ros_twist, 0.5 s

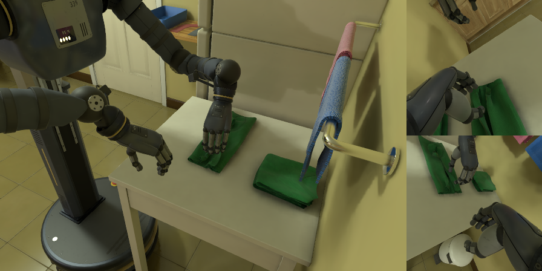R 458 -130 928, 1 0 -100, 77 64 0, 34, tips 15 22 124, 21 71 125, 4 71 125, -12 71 122, -28 74 109. L 520 93 868, -2 7 -100, -20 98 8, 39, tips 15 -20 124, 21 -74 125, 4 -74 125, -12 -74 122, -27 -77 109. Base. Camera 802 -524 1422, -36 71 -61, 88 47 4

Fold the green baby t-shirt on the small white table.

right_twist: {linear: {x: 0.000, y: 0.000, z: 0.000}, angular: {x: 0.00, y: 0.00, z: 0.00}}
right_gripper: {position: 0.034}
right_thumb: {thumb_x: 0.000, thumb_y: 0.000, thumb_z: 0.000}
right_index: {index_x: 0.000, index_y: 0.000, index_z: 0.000}
right_middle: {middle_x: 0.000, middle_y: 0.000, middle_z: 0.000}
right_ring: {ring_x: 0.000, ring_y: 0.000, ring_z: 0.000}
right_little: {little_x: 0.000, little_y: 0.000, little_z: 0.000}
left_twist: {linear: {x: 0.008, y: -0.041, z: -0.047}, angular: {x: -0.01, y: 0.00, z: -0.32}}
left_gripper: {position: 0.040}
left_thumb: {thumb_x: 0.000, thumb_y: 0.000, thumb_z: 0.000}
left_index: {index_x: 0.000, index_y: 0.000, index_z: 0.000}
left_middle: {middle_x: 0.000, middle_y: 0.000, middle_z: 0.000}
left_ring: {ring_x: 0.000, ring_y: 0.000, ring_z: 0.000}
left_little: {little_x: 0.000, little_y: 0.000, little_z: 0.000}
cmd_vel: {linear: {x: 0.000, y: 0.000}, angular: {z: 0.000}}
